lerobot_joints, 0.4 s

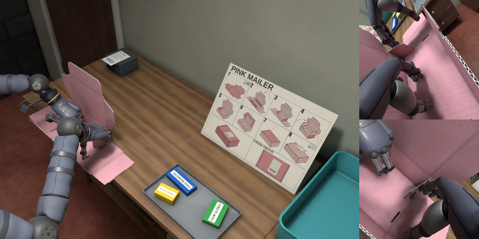R joints 38 24 -36 96 31 -77 27, 601 -123 835, -3 10 -99, 98 21 -1, 90, tips 15 -6 124, 20 99 126, 4 99 125, -12 100 122, -28 99 105. L joints 63 23 -73 67 89 -51 -58, 629 41 799, 22 -1 -98, -8 100 -3, 47, tips 15 -15 124, 24 -77 125, 6 -77 125, -10 -40 66, -22 -39 60. Torso joints 656. Base. Camera 160 -929 1750, 55 49 -67, 66 -75 0
{"right_j1.pos": 37.7, "right_j2.pos": 23.8, "right_j3.pos": -35.7, "right_j4.pos": 95.6, "right_j5.pos": 30.5, "right_j6.pos": -76.9, "right_j7.pos": 27.2, "right_grip.pos": 94, "right_thumb_x.pos": 14.8, "right_thumb_y.pos": -5.5, "right_thumb_z.pos": 124.0, "right_index_x.pos": 20.4, "right_index_y.pos": 99.4, "right_index_z.pos": 125.7, "right_middle_x.pos": 4.3, "right_middle_y.pos": 99.2, "right_middle_z.pos": 125.3, "right_ring_x.pos": -12.5, "right_ring_y.pos": 99.8, "right_ring_z.pos": 121.5, "right_little_x.pos": -27.9, "right_little_y.pos": 98.6, "right_little_z.pos": 105.4, "left_j1.pos": 63.1, "left_j2.pos": 23.3, "left_j3.pos": -73.0, "left_j4.pos": 66.9, "left_j5.pos": 89.1, "left_j6.pos": -51.2, "left_j7.pos": -57.7, "left_grip.pos": 49, "left_thumb_x.pos": 15.3, "left_thumb_y.pos": -15.1, "left_thumb_z.pos": 124.2, "left_index_x.pos": 23.6, "left_index_y.pos": -76.6, "left_index_z.pos": 125.5, "left_middle_x.pos": 6.4, "left_middle_y.pos": -77.2, "left_middle_z.pos": 125.4, "left_ring_x.pos": -10.0, "left_ring_y.pos": -40.1, "left_ring_z.pos": 66.0, "left_little_x.pos": -21.6, "left_little_y.pos": -39.0, "left_little_z.pos": 59.7, "t1.pos": 656.3, "forward.pos": 0.0, "left.pos": 0.0, "turn_left.pos": 0.0}

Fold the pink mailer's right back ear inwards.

{"right_j1.pos": 37.4, "right_j2.pos": 17.5, "right_j3.pos": -39.0, "right_j4.pos": 90.9, "right_j5.pos": 21.4, "right_j6.pos": -72.6, "right_j7.pos": 32.3, "right_grip.pos": 93, "right_thumb_x.pos": 15.0, "right_thumb_y.pos": -5.5, "right_thumb_z.pos": 123.8, "right_index_x.pos": 22.4, "right_index_y.pos": 97.9, "right_index_z.pos": 125.9, "right_middle_x.pos": 3.5, "right_middle_y.pos": 99.6, "right_middle_z.pos": 125.2, "right_ring_x.pos": -12.5, "right_ring_y.pos": 99.6, "right_ring_z.pos": 121.5, "right_little_x.pos": -28.3, "right_little_y.pos": 100.9, "right_little_z.pos": 104.0, "left_j1.pos": 62.7, "left_j2.pos": 22.9, "left_j3.pos": -73.4, "left_j4.pos": 65.9, "left_j5.pos": 88.8, "left_j6.pos": -51.2, "left_j7.pos": -58.1, "left_grip.pos": 52, "left_thumb_x.pos": 16.2, "left_thumb_y.pos": -13.6, "left_thumb_z.pos": 124.7, "left_index_x.pos": 24.0, "left_index_y.pos": -78.7, "left_index_z.pos": 126.2, "left_middle_x.pos": 6.4, "left_middle_y.pos": -77.4, "left_middle_z.pos": 125.4, "left_ring_x.pos": -10.0, "left_ring_y.pos": -40.2, "left_ring_z.pos": 66.1, "left_little_x.pos": -21.4, "left_little_y.pos": -39.0, "left_little_z.pos": 59.7, "t1.pos": 655.8, "forward.pos": 0.0, "left.pos": 0.0, "turn_left.pos": 0.0}
